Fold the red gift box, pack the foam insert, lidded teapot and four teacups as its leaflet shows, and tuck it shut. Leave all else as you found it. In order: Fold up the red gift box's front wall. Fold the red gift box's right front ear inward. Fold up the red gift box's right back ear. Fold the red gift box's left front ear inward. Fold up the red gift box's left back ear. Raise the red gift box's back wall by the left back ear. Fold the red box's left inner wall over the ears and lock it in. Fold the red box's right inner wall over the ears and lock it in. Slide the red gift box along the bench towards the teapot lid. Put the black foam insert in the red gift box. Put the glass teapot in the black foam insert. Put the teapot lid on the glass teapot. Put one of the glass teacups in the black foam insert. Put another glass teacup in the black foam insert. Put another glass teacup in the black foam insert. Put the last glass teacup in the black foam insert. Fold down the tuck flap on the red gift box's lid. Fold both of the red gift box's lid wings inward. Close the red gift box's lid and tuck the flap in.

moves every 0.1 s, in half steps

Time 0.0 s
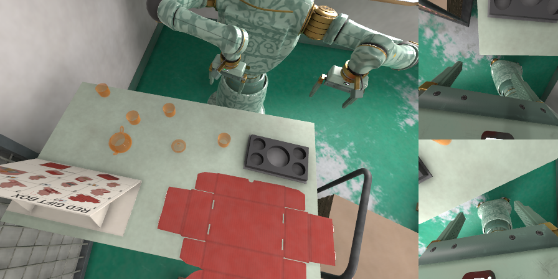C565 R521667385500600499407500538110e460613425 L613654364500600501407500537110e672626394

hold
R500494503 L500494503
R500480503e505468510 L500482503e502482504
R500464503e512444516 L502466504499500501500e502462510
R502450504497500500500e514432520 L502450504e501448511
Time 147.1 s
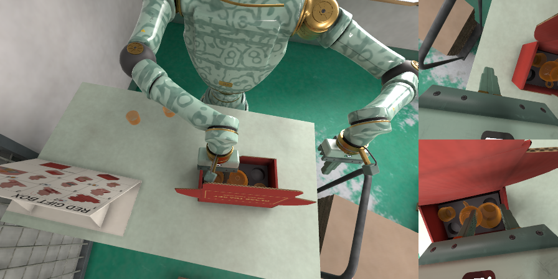C565 R510663289498595469400500506050e456604353 L598660298499596474400500506000e650618363

hold
hold
hold
R497498500
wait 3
R501526496
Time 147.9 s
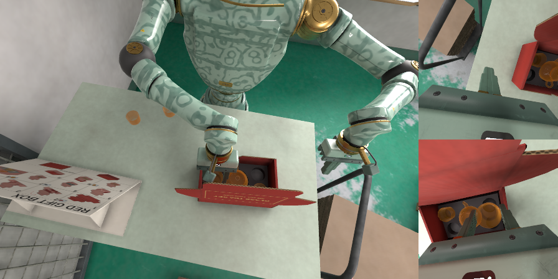C565 R510662289498595469400500506050e456604353 L598660298499597474400500506000e650618363

R499552492
R499570492
R498572496
R500564500
R501552501
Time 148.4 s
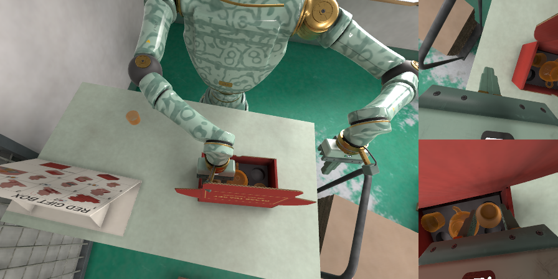C565 R510679287498595469400500506050e459614353 L598660298499597474400500506000e650618363

R500542503e506518502
R499534501
R500518500
hold
hold
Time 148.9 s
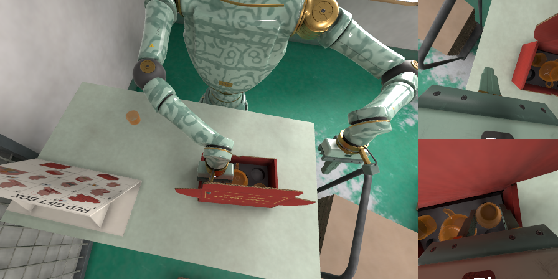C565 R510686287498595469400500506050e460618353 L598659298499596474400500506000e650618363

R499504501 L466502521501510501510
R499506501 L429506541501522501514
L404508551501528501500
R500506500500500500510 L397510556503530503508
R500506500500500500507 L392510559503530503500
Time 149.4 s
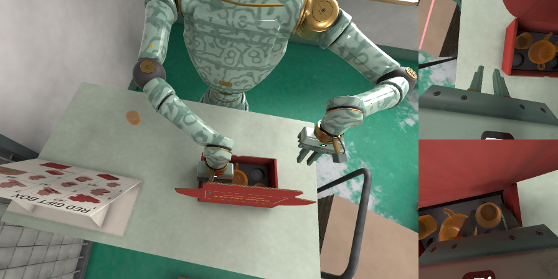C565 R510687287498595469400500506059e460618353 L580661308493597476403499524022e645622358

R499500501 L390510561502530504508
R500482503 L390508561499532504500e445536457
R500466503 L392508562499532504508e436536457
R500446503 L393508561500532503500e428532455
R499426504 L393508561499530504508e419530455
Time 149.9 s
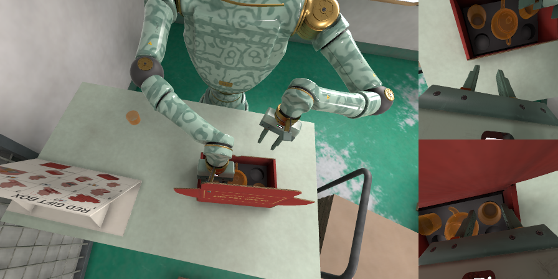C565 R510681287498595468400500506057e459614353 L552664324484596479414496550038e629630346

R499414507 L392508562499530504500e414532459
R494414510501500499483 L392508562498532506508
R463432521503500500500 L390508561498532506500
R426456533504500501477 L392510562498530506507
R398474540 L390508561496530504500e394530487
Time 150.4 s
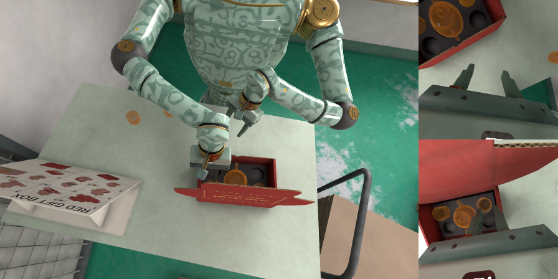C565 R503662292498595469400500506019e447603354 L523667340474595483431494572061e604637337

R384482544506500500481 L390508561495532506508e394534497
R378486547 L392508562495532506500e394532505
R380488549506502500500 L393508561495530506500e396530515
R388490545506502500500 L393508561493530507500e399528523
R405492539 L393508561493530507500e403528532
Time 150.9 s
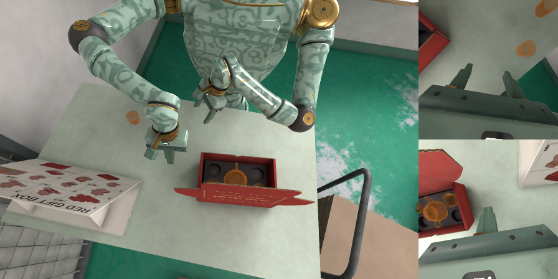C565 R472658303499596472400500506000e420600368 L494669356466593487455496589069e576644339

R443496525 L393508561493530507500
R479498508 L396512558493528507500
L411522549492526509500
R501500501501500501500 L427530540493522507500
L459522522496514504500
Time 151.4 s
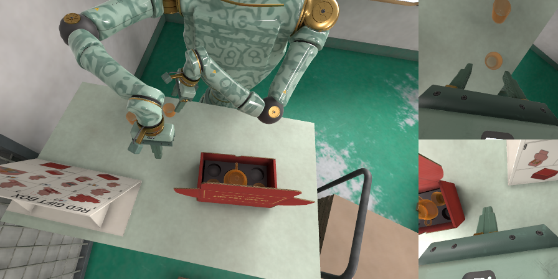C565 R465658306498596474400500506000e414600372 L469674370458590491478500598069e555649349

L486510507
L500502500500500503500
L501500499
R500498500
hold
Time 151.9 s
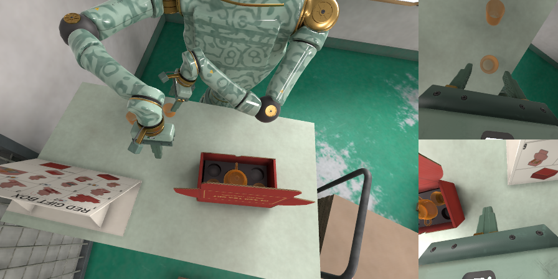C565 R465658306498597474400500506000e415600372 L467675371457590491480500598069e554650350

hold
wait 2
L490520502
L480540501
L474550499
L476550497
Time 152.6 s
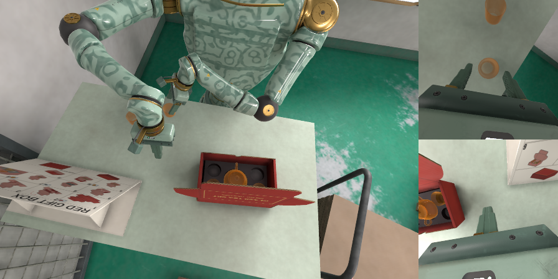C565 R465658306498597474400500506000e415600372 L464682371457590491480500598069e553653353

L480542496
L484530497
L490518499
L497508500500500500460
L500502500500500500460
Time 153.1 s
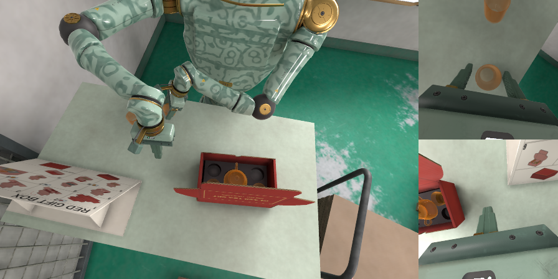C565 R465658306498597474400500506000e415600372 L460689370457590491480500598054e552655356

L500502500500500500460
L500502500500500500490
L500498500500500500490
L500488500500500500490
L501474501
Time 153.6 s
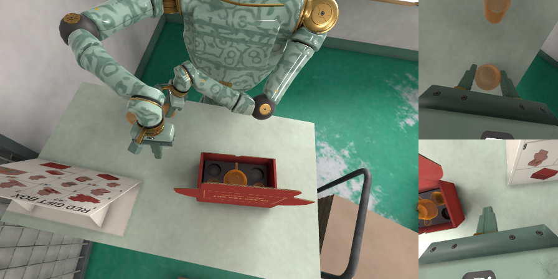C565 R465658306498597474400500506000e415600372 L460688370457590491480500598051e552654355

L501450501
L501438501
L499454501
hold
hold
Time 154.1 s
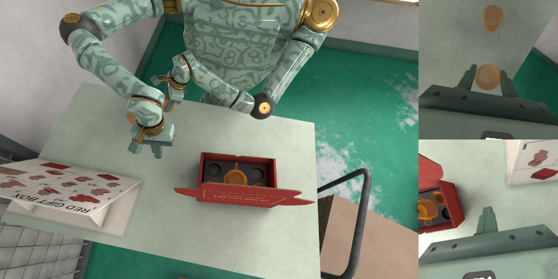C565 R465658306498597474400500506000e415600372 L460678370457590491480500598051e549650353

hold
L533484478501486499500e521504489
L565472453504472496500
L588474436505464494500
L598482429504462493500
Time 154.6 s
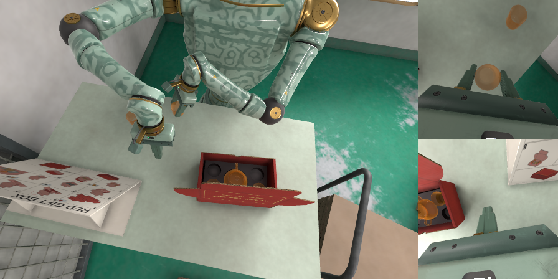C565 R465658306498597474400500506000e415600372 L474674360462591486461498592050e557650348

L602486427504460493500
L603486426501458493500
L604486424501456493500e583476466
L604486424501456496500
L606484425501458496500
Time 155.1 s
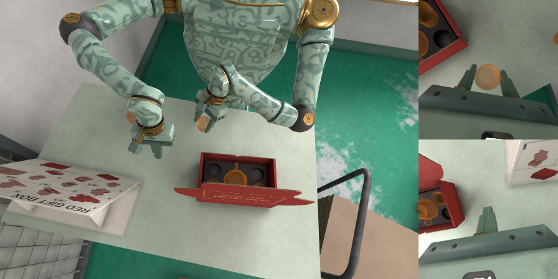C565 R465658306498597474400500506000e415600372 L501670340473593475430499571050e579645339

L606484425500458497500
L603484426499458499500e589472490
L603484426497456497500e585478498
L606484425496456499500
L606484425494458500500
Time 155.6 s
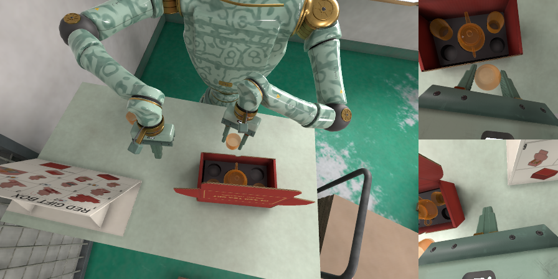C565 R465658306498597474400500506000e415600372 L528666321485592464408501540050e602638336

L605484427494458500500
L602486427493458502500
L594490433493462502500e564490524
L582494444493468502500
L549498466496480502500
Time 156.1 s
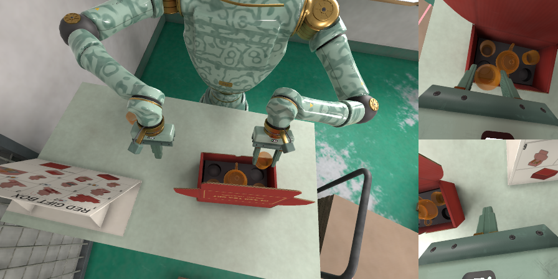C565 R465658306498597474400500506000e415600372 L552663304497590457400500507050e621633342

hold
L500498500
hold
hold
L501500501
hold
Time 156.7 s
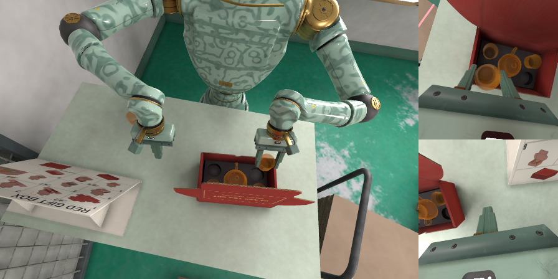C565 R465658306498597474400500506000e415600372 L553664303497590456400500506051e622633342

hold
L497524495
L495552488
L495570490
L497572495
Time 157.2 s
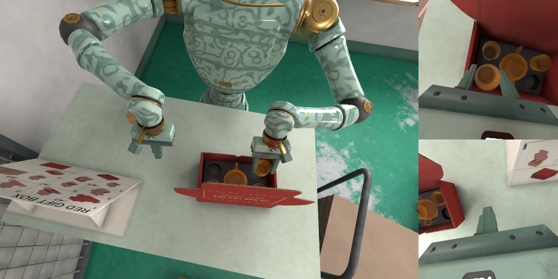C565 R465658306498597474400500506000e415600372 L552675301497590457400500506050e621638345

L499564499
L500554500
L501544501
L500534503
L499520501
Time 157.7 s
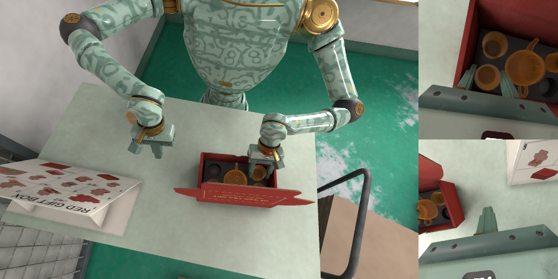C565 R465658306498597474400500506000e415600372 L552687301497590456400500506051e621645349

hold
hold
R478506531503500500513 L501502501
R457512564503500500529 L501504501
R443516586503500500500
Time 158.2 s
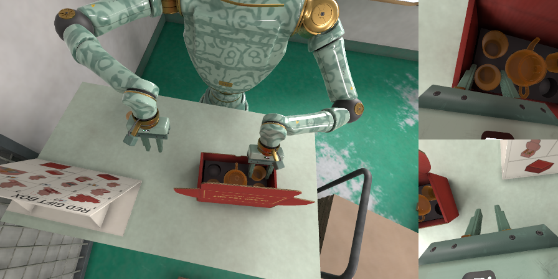C565 R459660314498597475400500506029e410601377 L552688301497590456400500506050e621645349

R439518593506500500517 L499504501500498500510
R435518598 L500504500500498500506
R434518599506498500516 L500502500
R434520599506498500500 L501484501
R434520599506500500508 L500466503
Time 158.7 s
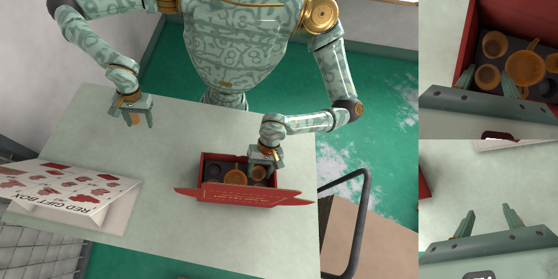C565 R442665339499598478400500506070e394603401 L552686301497590456400500506056e621645349

R434518599506500500500 L500446506
R437520596506500500500 L500428506
R444530584506500500500 L502416507
R456538568504500501500 L503412505500498503500
R476528540 L511424499500488516500
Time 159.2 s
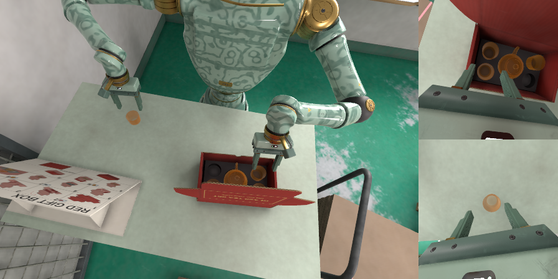C565 R428672361499598482400500506070e389606429 L552666302496589455400497504057e622637344

R492510515 L521438489502476531500
L531446482504466546500
L540448476505460555500
L542448476509456559500
L542446476514456560500
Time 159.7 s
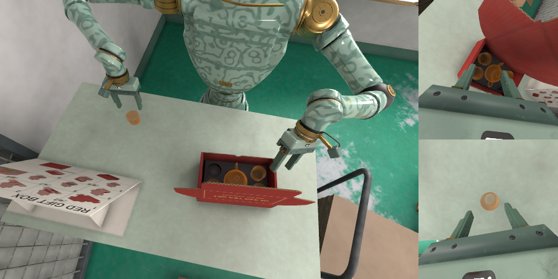C565 R427673361499598482400500506070e389606431 L561652297471585455416455470057e636631351

L539444473518458561500e548488545
L536442471521460561500e539488540
L522444463524462561500
L506442454528462562500
L494442447532466560500
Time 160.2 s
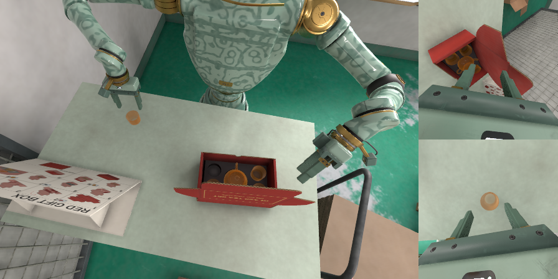C565 R427673361499598482400500506070e389606431 L567637287444570457467433433057e644628359

L488442444533468559500
L488444447538472557500
L488444450537474554500
L489450455536480547500
L491458462531484541500
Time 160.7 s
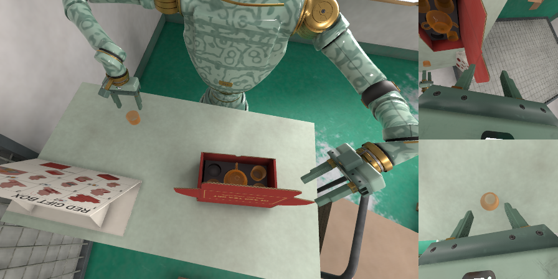C565 R427673361499598482400500506070e389606431 L564623273423552462513456411057e637628351

L494474479519490524500
hold
L501498501
hold
hold
hold
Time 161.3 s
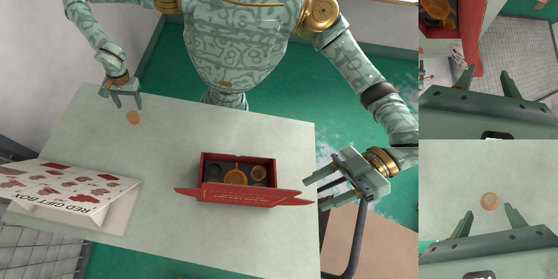C565 R427673361499598482400500506070e389606431 L563621271421548463519461410056e635628350

R494520498
R491544492
R491556489
R495554490500500500500
R498546493
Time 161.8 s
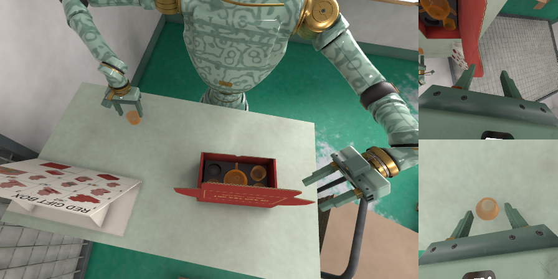C565 R426685359499599483400500506070e389608428 L563621271421549462519461410056e635628350

R501534493
R500518497
R500508500500500500460
R500504500500500500460
R500502500500500500460
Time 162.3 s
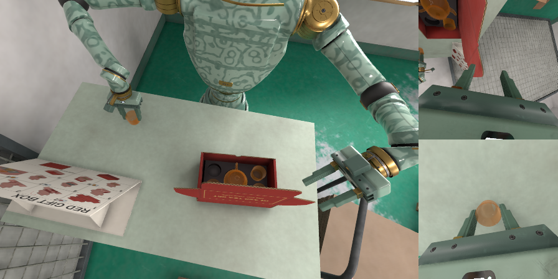C565 R426689358499599483400500506050e389610425 L564621272421549462519461410056e635628350

R500502500500500500490
R500498500500500500490
R500488500500500500490
R500472500
R500450503
R501438501
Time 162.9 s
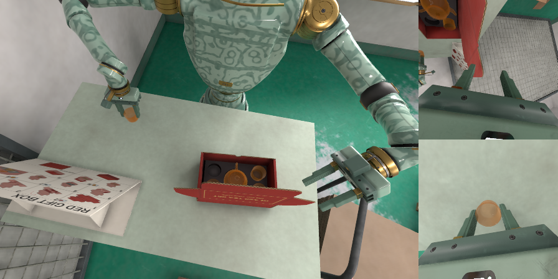C565 R425681358499598483400500506050e389608427 L563621272421549462519461410056e635628350

R501456501
hold
R500498500
hold
R504496498
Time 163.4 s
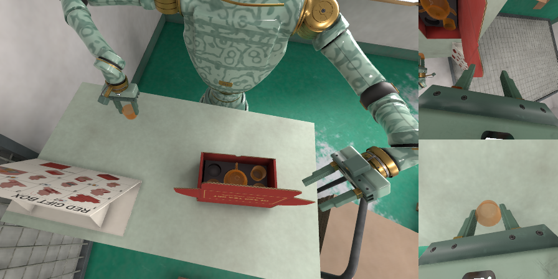C565 R426677358499599483400500506050e389607428 L563621272421549462519461410056e635628350

R533484481
R564472461e507490423
R587472446
R597478439
R604482437
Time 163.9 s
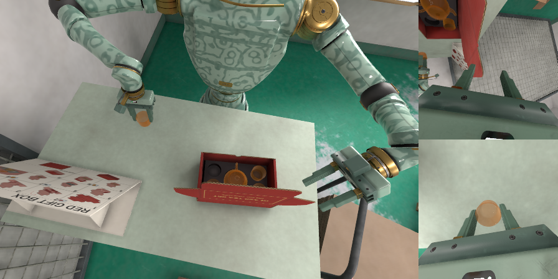C565 R445672346498599483400499506050e392606407 L563621271421549462519461410056e635628350

R607482437
R607482437
R605482435
R605482435
R605482435
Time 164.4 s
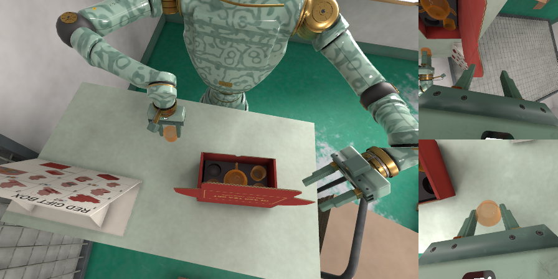C565 R473667329498599483400499506050e410602377 L563621271421549462519461410056e635628350

R605482435
R605482435
R605482435
R602484436
R597488439
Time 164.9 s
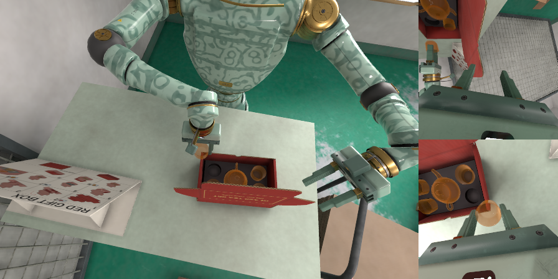C565 R501663312498599483400499506050e436600358 L563621271421549462519461410056e635628350

R583494448
R549498469
R516498488
hold
hold
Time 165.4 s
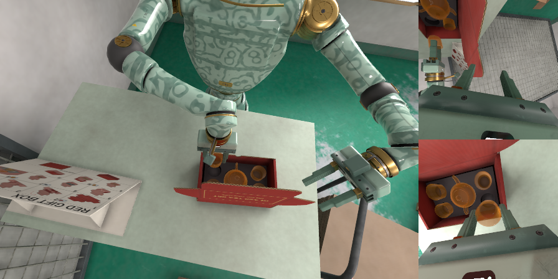C565 R510663306499598482400500506050e449601354 L563621272421549462519461410056e635628350

hold
R499500501
hold
hold
R503526497
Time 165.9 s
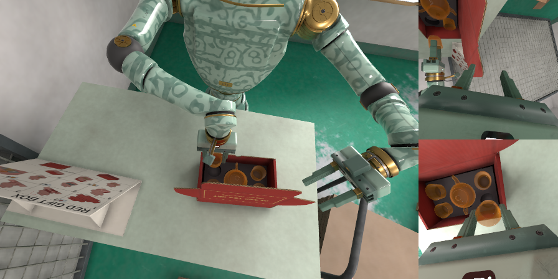C565 R510663306499598482400500506050e449601354 L563621272421549462519461410056e635628350

R507552493
R507570493
R503570497
R500564500
R499552501
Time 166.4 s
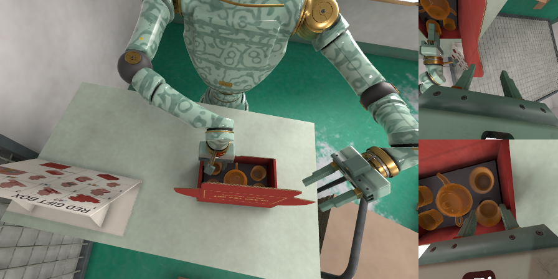C565 R511681305499598483400500506050e452611354 L563621272421549462519461410056e635628350

R500542500
R501532501
R500518503
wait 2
R500500500
R500502500
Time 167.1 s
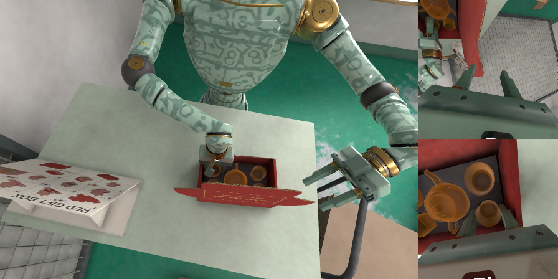C565 R511686305499598483400500506050e452616354 L564621272421549462519461410056e635628350

R500504500
R500506500
hold
R500506500500500500510
R500506500500500500507
R500504500
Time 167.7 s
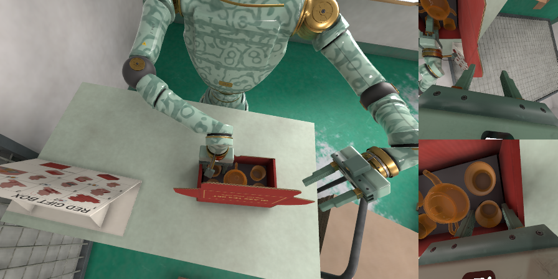C565 R511688304498598483400499506057e453616354 L564622271421549463519461410056e635628350

hold
R500494503
R500484503
R500468503
R500446503
